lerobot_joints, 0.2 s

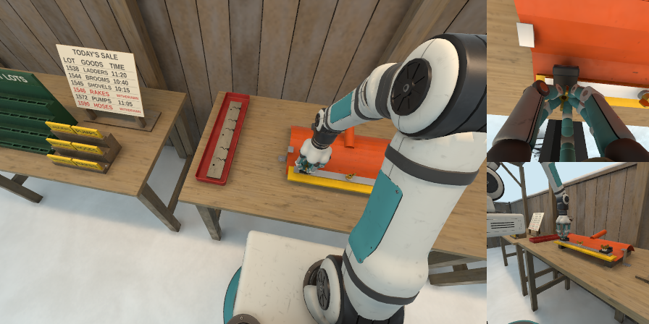R joints -5 23 124 0 33 142, 485 41 107, 0 0 -100, -74 -68 0, 9, tips 0 -18 147, 10 -4 147, 5 6 146, -7 9 147, -18 -6 146. Torso joints 751. Base. Camera 10 201 833, 52 10 -85, 20 -98 0
{"j1.pos": -5.3, "j2.pos": 22.9, "j3.pos": 124.2, "j4.pos": 0.3, "j5.pos": 32.9, "j6.pos": 142.5, "grip.pos": 6, "thumb_x.pos": 0.0, "thumb_y.pos": -18.3, "thumb_z.pos": 146.8, "index_x.pos": 10.0, "index_y.pos": -4.5, "index_z.pos": 147.5, "middle_x.pos": 4.7, "middle_y.pos": 6.5, "middle_z.pos": 146.3, "ring_x.pos": -7.4, "ring_y.pos": 8.5, "ring_z.pos": 147.4, "little_x.pos": -18.2, "little_y.pos": -6.2, "little_z.pos": 146.3, "t1.pos": 750.8, "forward.pos": 0.0, "left.pos": 0.0, "turn_left.pos": 0.0}

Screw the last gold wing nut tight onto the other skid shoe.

{"j1.pos": -5.5, "j2.pos": 22.6, "j3.pos": 124.7, "j4.pos": 0.2, "j5.pos": 32.7, "j6.pos": 166.7, "grip.pos": 0, "thumb_x.pos": 0.0, "thumb_y.pos": -8.3, "thumb_z.pos": 140.8, "index_x.pos": -5.0, "index_y.pos": 1.5, "index_z.pos": 137.5, "middle_x.pos": -3.3, "middle_y.pos": -4.5, "middle_z.pos": 137.3, "ring_x.pos": 1.6, "ring_y.pos": -3.5, "ring_z.pos": 138.4, "little_x.pos": -3.2, "little_y.pos": -5.2, "little_z.pos": 138.3, "t1.pos": 750.9, "forward.pos": 0.1, "left.pos": -0.1, "turn_left.pos": 0.0}
